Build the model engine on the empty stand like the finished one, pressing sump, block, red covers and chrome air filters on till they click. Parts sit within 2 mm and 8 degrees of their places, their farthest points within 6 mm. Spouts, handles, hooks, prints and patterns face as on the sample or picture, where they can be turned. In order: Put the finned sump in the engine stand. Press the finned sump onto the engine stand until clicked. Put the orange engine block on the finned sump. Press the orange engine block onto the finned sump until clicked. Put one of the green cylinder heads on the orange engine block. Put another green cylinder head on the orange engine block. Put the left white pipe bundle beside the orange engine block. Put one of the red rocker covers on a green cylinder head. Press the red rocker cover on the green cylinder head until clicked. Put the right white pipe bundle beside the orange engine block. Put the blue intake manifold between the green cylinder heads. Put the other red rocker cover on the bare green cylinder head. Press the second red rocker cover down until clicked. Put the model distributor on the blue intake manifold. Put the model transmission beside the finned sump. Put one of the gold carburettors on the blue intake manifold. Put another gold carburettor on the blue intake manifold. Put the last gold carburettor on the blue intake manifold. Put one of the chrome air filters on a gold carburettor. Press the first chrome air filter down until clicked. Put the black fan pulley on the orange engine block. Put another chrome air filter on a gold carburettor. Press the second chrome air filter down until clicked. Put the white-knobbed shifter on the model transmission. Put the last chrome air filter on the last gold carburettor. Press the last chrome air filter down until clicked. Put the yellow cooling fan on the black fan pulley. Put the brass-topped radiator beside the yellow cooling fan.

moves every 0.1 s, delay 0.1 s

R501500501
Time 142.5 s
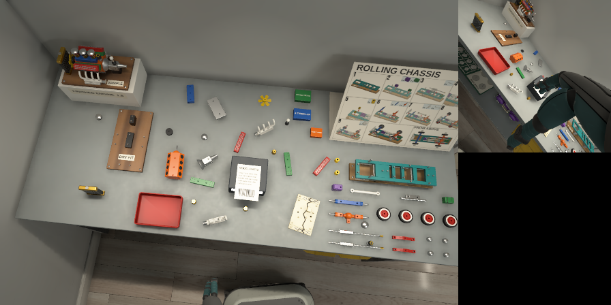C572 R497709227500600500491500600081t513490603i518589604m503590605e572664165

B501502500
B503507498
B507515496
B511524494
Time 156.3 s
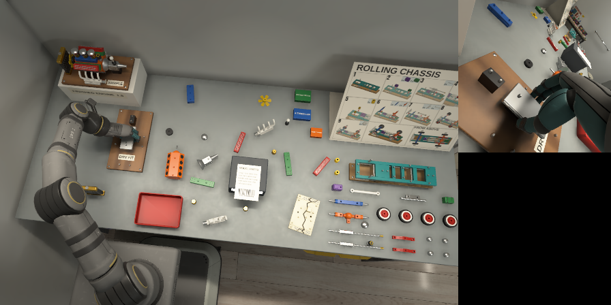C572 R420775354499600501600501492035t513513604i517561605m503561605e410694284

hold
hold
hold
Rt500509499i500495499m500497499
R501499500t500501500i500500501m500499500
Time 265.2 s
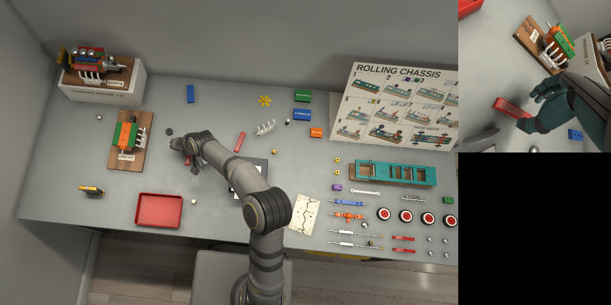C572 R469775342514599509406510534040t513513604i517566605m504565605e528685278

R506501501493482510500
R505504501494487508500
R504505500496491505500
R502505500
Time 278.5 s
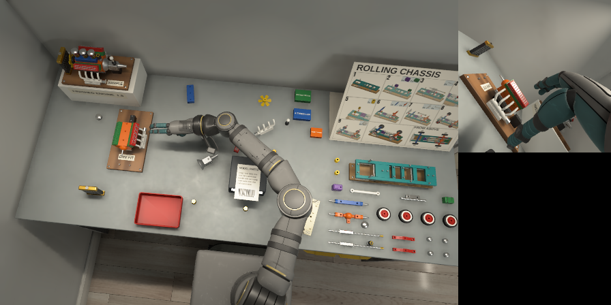C572 R457759353438576518422439487081t513490603i518589604m503588606e550725288

R571504501515496489500
R571504501515497490500
R571504501515497490500
R571504501515497490500
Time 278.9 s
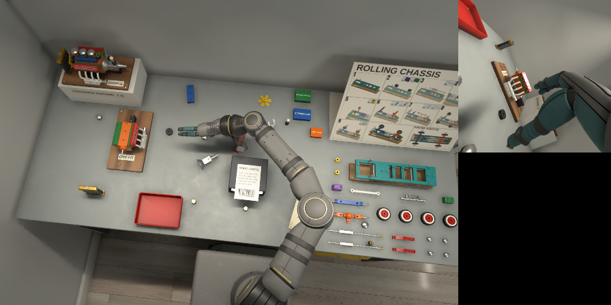C572 R480761353446579530416452475081t513490603i518588605m503588606e562720282

R571504500515496489500
R571504501515497489500
R571504501515497489500
R571504501515497489500
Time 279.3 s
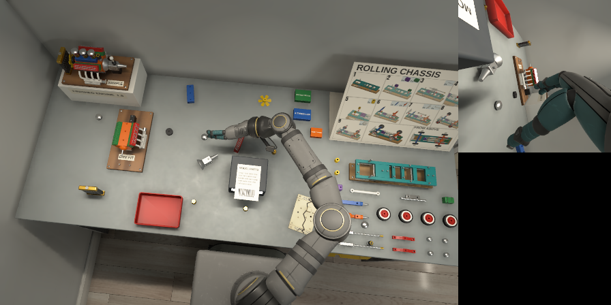C572 R504762354454578542412467465081t513490603i518588605m503588606e571718274

R571504501515497489500
R569506501514497489500
R566509501514497490500
R555517501513497491500
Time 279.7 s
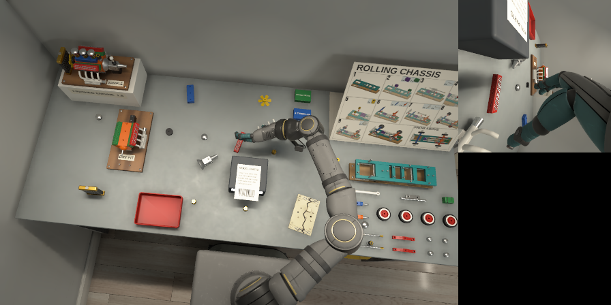C572 R527763355462575553411484458081t513490603i518588605m503588606e577717268

R541527502512497492500
R524532503509498493500
R511529504
R503521503503500497500
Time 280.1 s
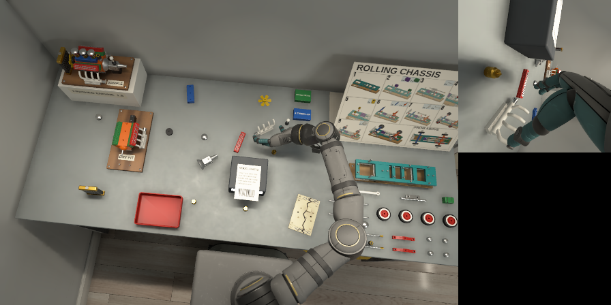C572 R539770356466572561411497454081t513490603i518588605m503588606e579720265

hold
R499505501
hold
hold
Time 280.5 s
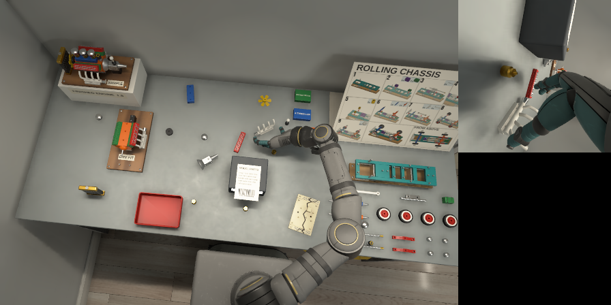C572 R540776357467571563411500454081t513490603i518588605m503588606e579722265

hold
R499502503
R498506506
R495512511
R493516514500499500500
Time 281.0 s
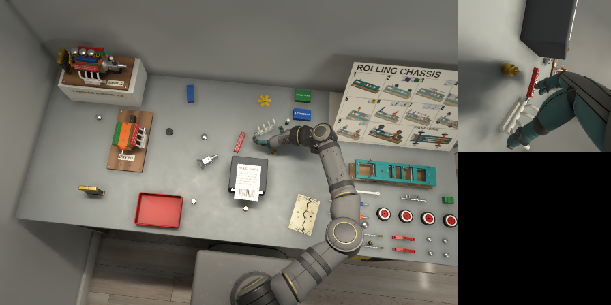C572 R540776357467571563411500454081t513490603i518588605m503588606e579723266

R492516514
R493513512
R496508507
hold
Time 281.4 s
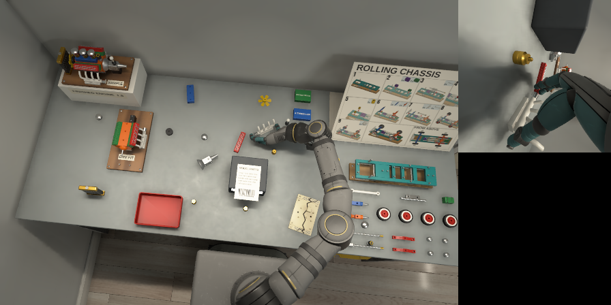C572 R537782362467571562412500453081t513490603i518588605m503588606e575727271

hold
R500500500
R500500500
hold
Rt500509501i499495501m500496500
hold
Rt500508501i500495501m500496500
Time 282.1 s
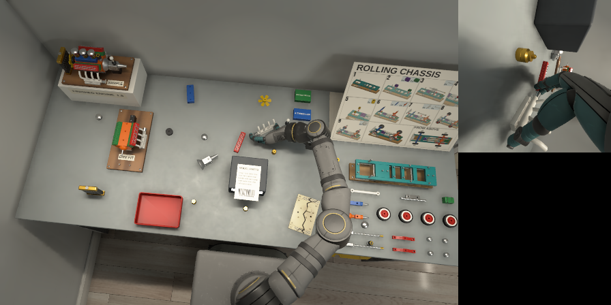C572 R537782362467571562412500453081t513492604i518587605m503587606e574727272

Rt500506500i500496500m500496500
Rt500505500i500496500m500496500
Rt500501500i500501500m500496500
Rt500502500i500501500m500501500
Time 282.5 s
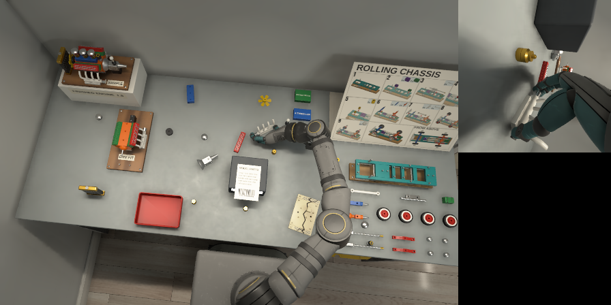C572 R537782362467571562412500453070t513500604i518582605m503582606e574727272

Rt500507501i500497501m500499500
Rt500512501i500493501m500498500
Rt500512501i500493501m500496500
Ri500493501
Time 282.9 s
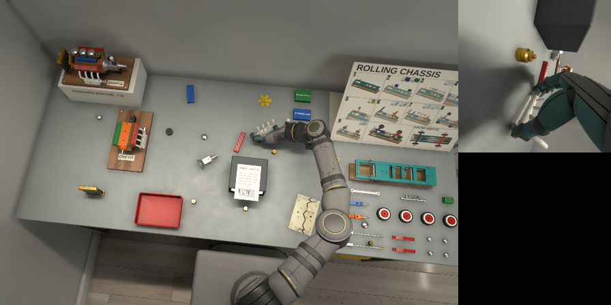C572 R537782362467571562412500453068t513502605i518582606m503583605e574727272

Rt500510500
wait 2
R500496500
R500492500
R500485500
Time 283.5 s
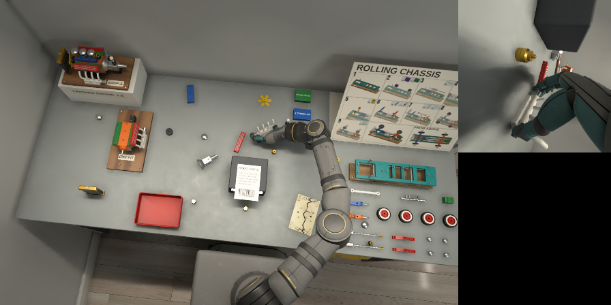C572 R537782362467571562412500453068t513502605i518582606m503582605e574727272

R500481500
R500481500
R500484500
R500490500
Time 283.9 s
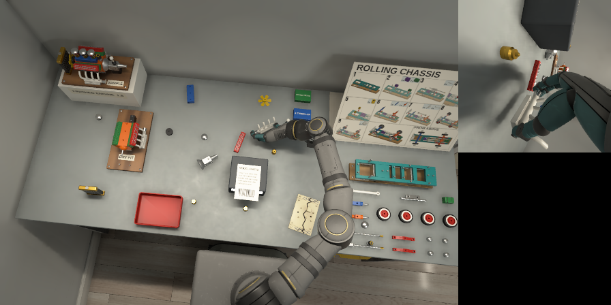C572 R537776362467571562412500453068t513502605i518582606m503582605e574724271

hold
hold
hold
B500501500
B500507500
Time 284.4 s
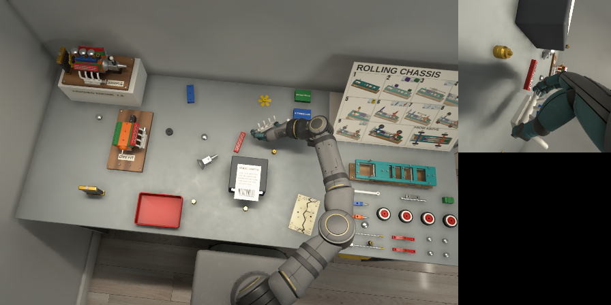C572 R537775362467571562412500453068t513502605i518582606m503582605e575723271

B500518500
B500531500
B501543500
B501553499
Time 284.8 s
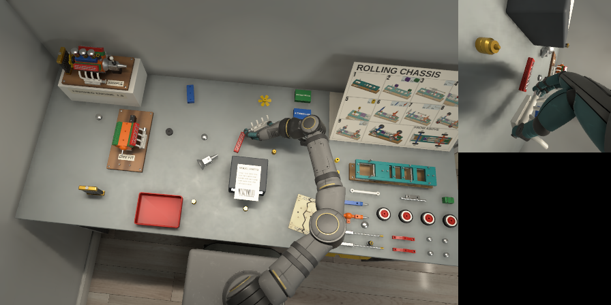C572 R529775363467571562412500453068t513502605i518582606m503582605e568723272

B501562499
B500567499
B500569500
B501568500
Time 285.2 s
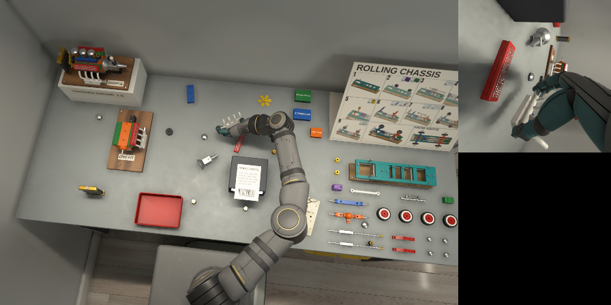C572 R504775366467571562412500453068t513502605i518582606m503582605e545723275

B501565500
B501559499
B500550499
B500540500
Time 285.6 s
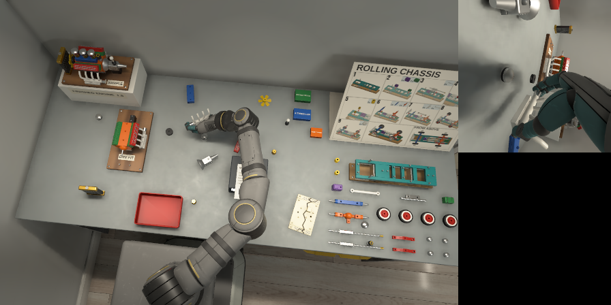C572 R478775369467571563412500453068t513502605i518582606m503582605e518723278

B500527500
B501514500
hold
hold
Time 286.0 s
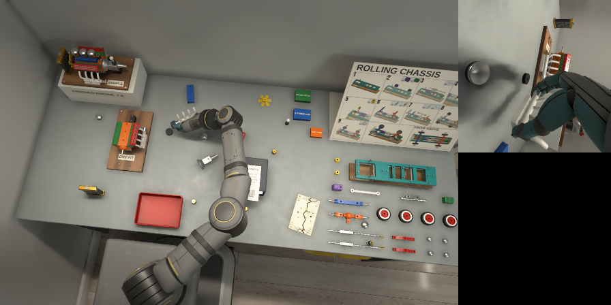C572 R469775370467571563412500453068t513502605i518582606m503582605e506723279

hold
hold
R500494500499501500500
R500488500499502500500
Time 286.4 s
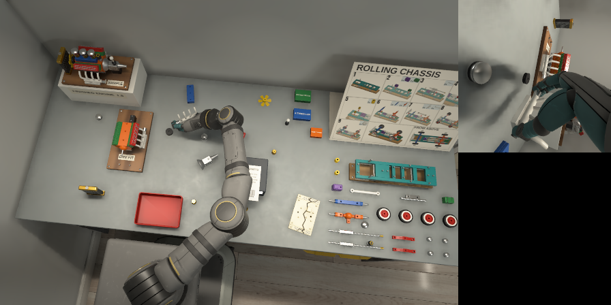C572 R469775371467571563412500453068t513502605i518582606m503582605e506723279

R500476500496506499500
R499466500494509498500
R499457500490514498500
R497454500488517497500
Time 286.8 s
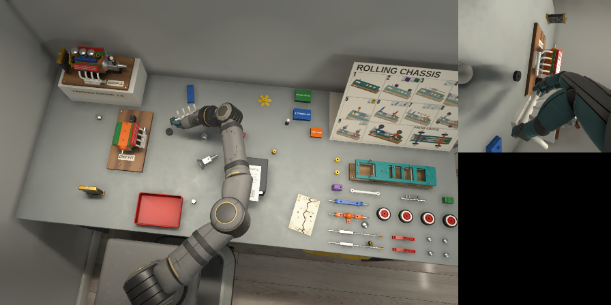C572 R469767371472574561409499459068t513502605i518582606m503582605e507719278

R492458500487519497500
R486466499487520496500
R479478497488521495500
R474488496488521494500
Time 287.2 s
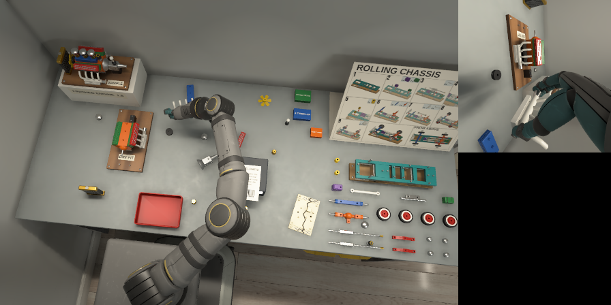C572 R467755370488583554402499480068t513502605i518582606m503582605e505706276

R470495495489521493500
R468497495489521493500
R467499495490521493500
R466499495491521492500
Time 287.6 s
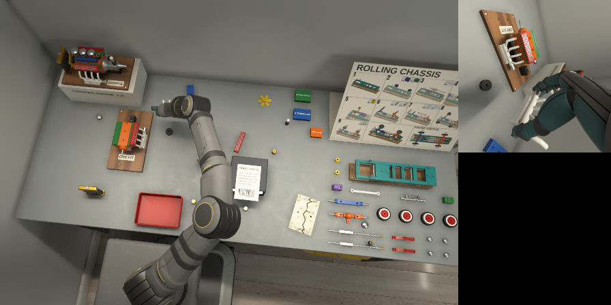C572 R458753368506590544400505503068t513502605i518582606m503582605e499694275

R465500495492521491500
R464499494493522490500
R464499494495522490500
R464499494496522490500i498493500m501496500
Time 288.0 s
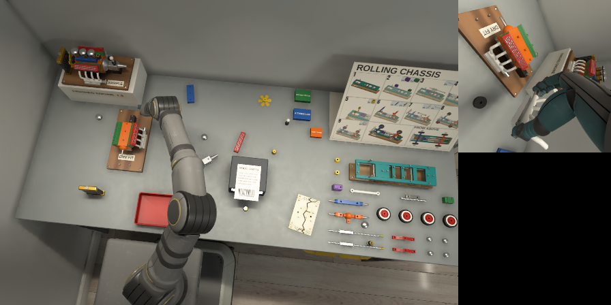C572 R447753366525592532405517525068t513502605i518582606m503582605e486683276

R464499494497522490500
R464499494498522490500
R464499494501522490500
R464499494503522490500
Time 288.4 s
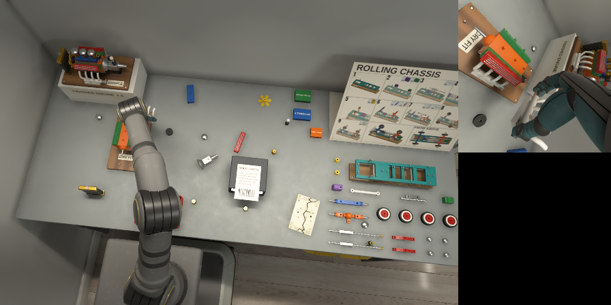C572 R436753364541589521416528547068t513502604i517581605m504582605e469676277

R463499494505522490500
R463499494505523490500i500494501
R464500494506523491500
R465500494508522491500
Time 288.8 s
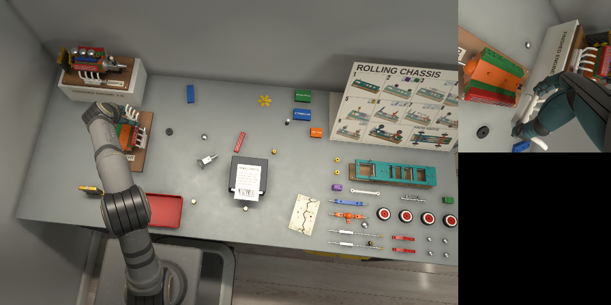C572 R425753362555582512434534567068t513502604i517582605m504582605e454674276

R466500494510522492500
R467500494511521493500
R467500494512521494500
R469501495512521495500
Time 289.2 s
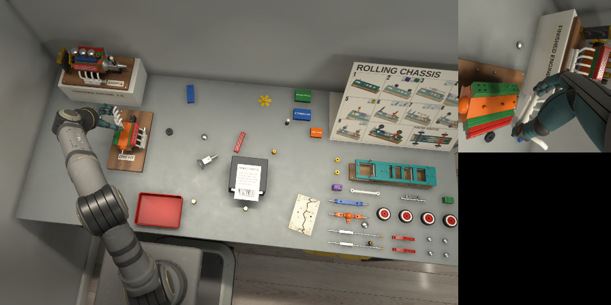C572 R415753360564577506453532582068t513502604i517582605m504582605e441678277

R471504495512521495500
R475509495513521496500
R482520496513521496500
R489530498514520497500
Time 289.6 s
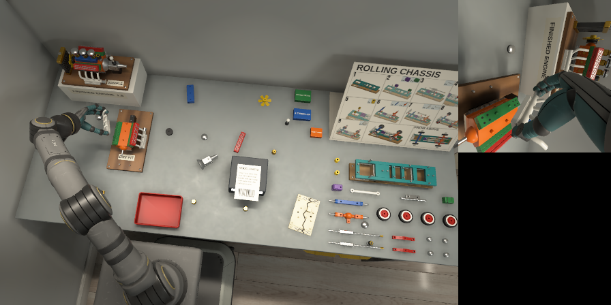C572 R405755358569572500478521595068t513502604i517582605m504582605e429684278

R495540499514520498500
R500544500513519499500
R503543500511516500500
R506539500509512500500
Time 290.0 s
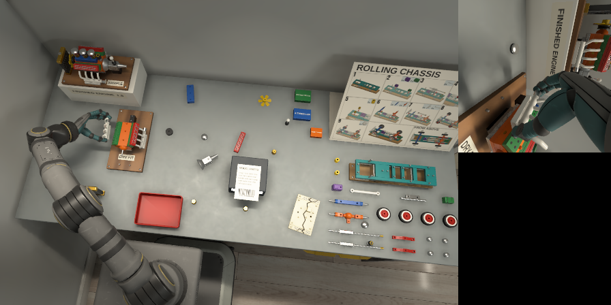C572 R403767357570571495501507600068t513502604i517582605m504582605e420695280

R507529500506507500500
R506519499e498512506
R505509500501501500500i501493501m499496500
hold
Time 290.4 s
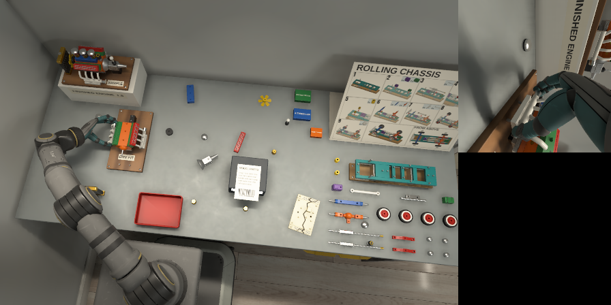C572 R405776357570571494509500600068t513502604i517582605m504582605e417703282

hold
hold
R502500500499500499500
R503500499499501498500
R504501499
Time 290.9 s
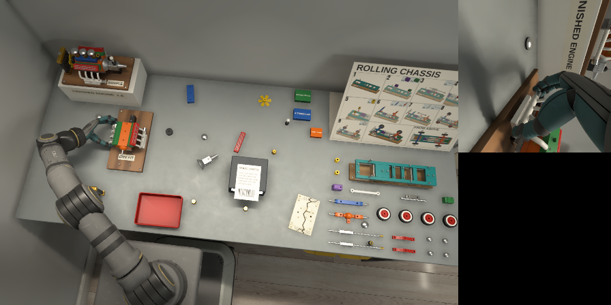C572 R405777357570571493509500600068t513501604i518581605m503582605e418703283

hold
R502501500500500499500
hold
R501503500
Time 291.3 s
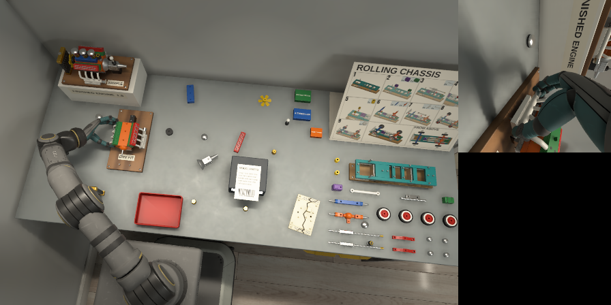C572 R406778357571570492510501599068t513501604i518581605m503582605e417704283

R501504500
R501506500
R500506500
hold
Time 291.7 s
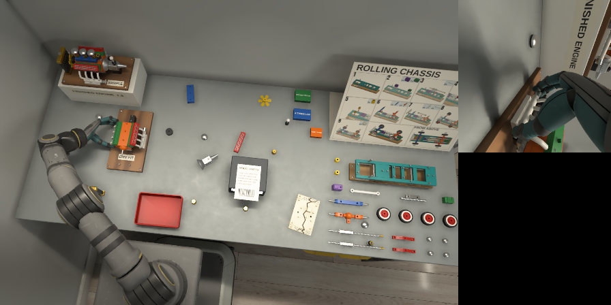C572 R406779357572569492510501600068t513502604i518581605m503582605e417705283

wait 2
Rt501507500i499495501m501497500
R500500500t501502500i500498500m500499500
Rt500499500i500501500m500501500
Rt500499500i501501500m500501500
Rt500498500i500502500m500502500
Rt500498500i500503500m500503500
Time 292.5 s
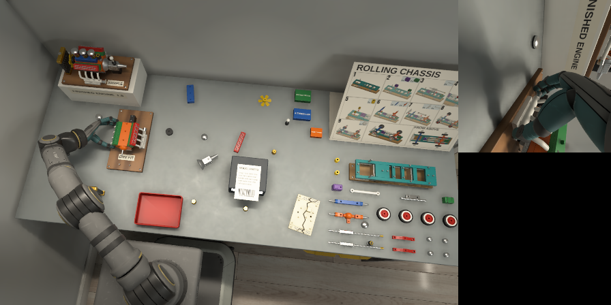C572 R406780357572569492510501600071t512500604i518583605m503583605e417706283

Rt501494500i501506499m500506500
Rt501492500i501507499
Ri500503500m501502500
R500498500
R498496500i500497501
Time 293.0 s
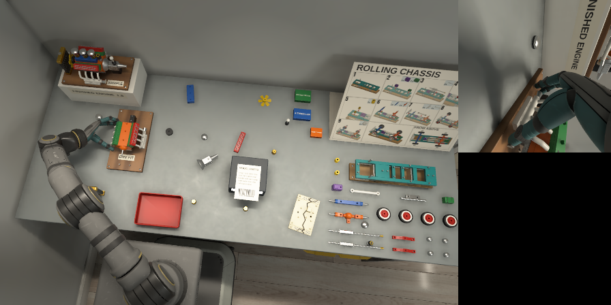C572 R406780357572569492510501600081t513491604i518590604m503589605e417706283

R495493501
R490489501
R487486502
R487486501
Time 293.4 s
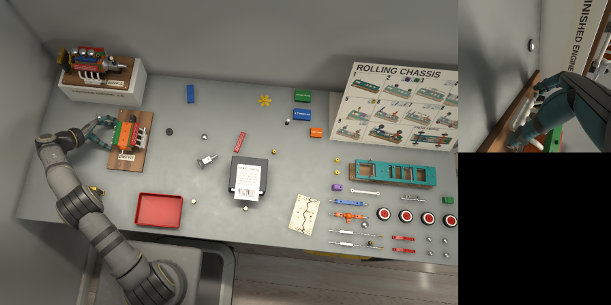C572 R403778357572569492510501600081t513491604i518585606m504588605e417706283

R490488501i500503499
R494493500
R497496500
hold
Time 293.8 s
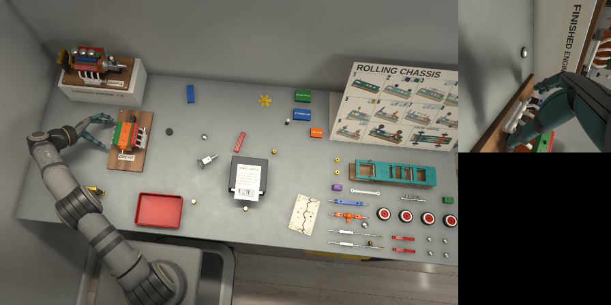C572 R400774357572569492510501600081t513491604i518586605m504588605e415708282

hold
hold
R501492501500500501500i500501500m500499500
R500482501500500502500
R500465501500499504500
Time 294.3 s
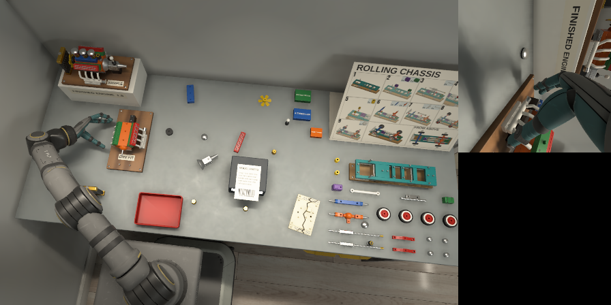C572 R400774357572569492510501600081t513491604i518587605m504588605e415708282

R501451500500499506500
R506443503500498508500
R514444507500498510500
R527456515500498512500
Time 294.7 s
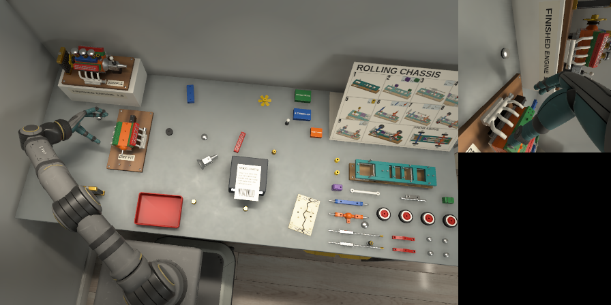C572 R400761358568573493509501600081t513491604i518587605m504588605e419698280

R541470523500498513500
R553484530500497514500
R560492534501497514500
R564497536501497515500
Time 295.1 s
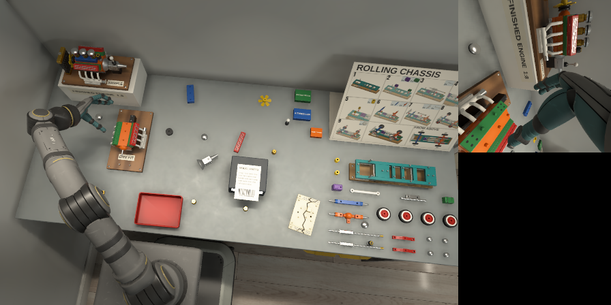C572 R410750364557582495506502600081t513491604i518587605m504588605e429687280

R565498537501497515500
R566499538500497516500
R566498538501497515500
R566498538501497515500
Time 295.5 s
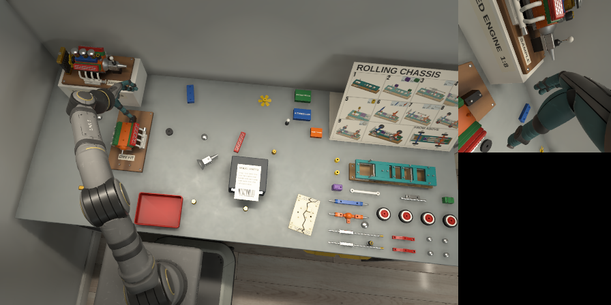C572 R427749374545589497502502600081t513491604i518587605m504588605e442683282

R565499537501497515500
R565499538501497516500
R564500537501497515500
R560505535501497515500
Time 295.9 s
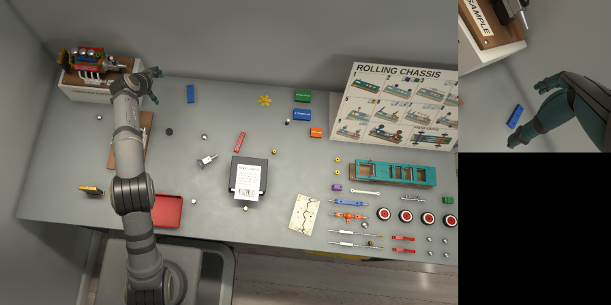C572 R450749388527596498498502600081t513491604i518587605m504588605e455686288

R553514530501497514500
R540530521501497513500
R527545513501498511500
R514556506501498510500
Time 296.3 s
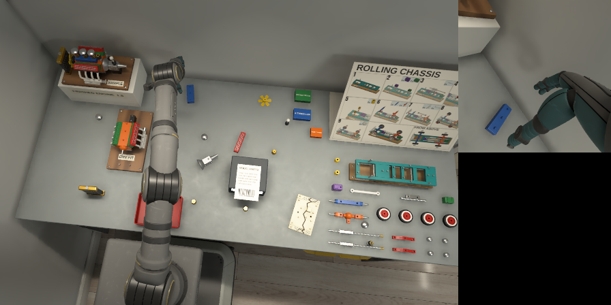C572 R467753399511599499495501600081t513491604i518587605m504588605e467700295

R506559502500498508500
R503550500500499506500
R501536500500499504500
R500520500
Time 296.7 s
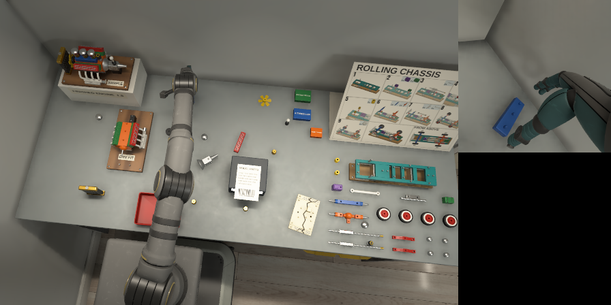C572 R470771400502600499492501600081t513491604i518587605m504588605e472710297

R500509500
hold
hold
hold
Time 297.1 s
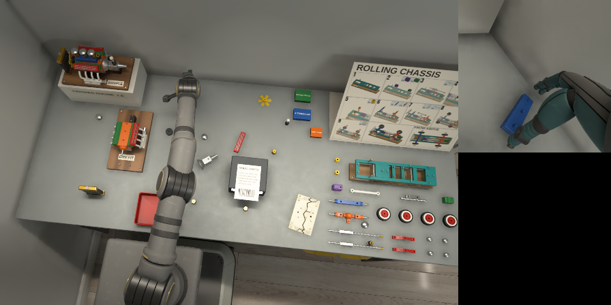C572 R470776400500600500492500600081t513491604i518587605m504588605e472713298

R500502499
R501505499
R501511499
R501515499
R500515500
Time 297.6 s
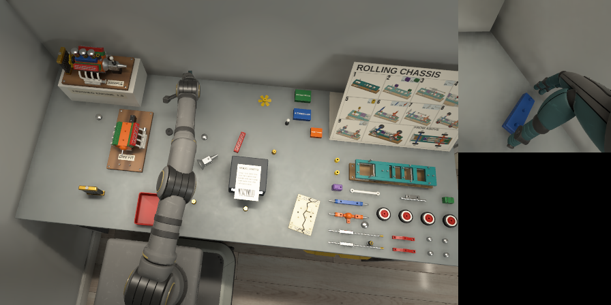C572 R470778400500600500492500600081t513491604i518587605m504588605e473713298

R500513500
hold
hold
hold
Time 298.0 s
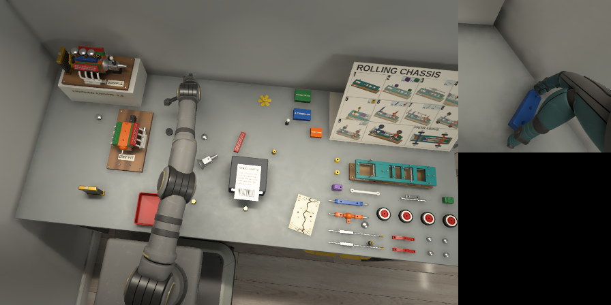C572 R470782400500600500492500600081t513491604i518587605m504588605e472716298

hold
Rt500506501i500497501m500497500
Rt500508501i500495500m500495500
Rm500495500
Rt500505500i500496500m500495500
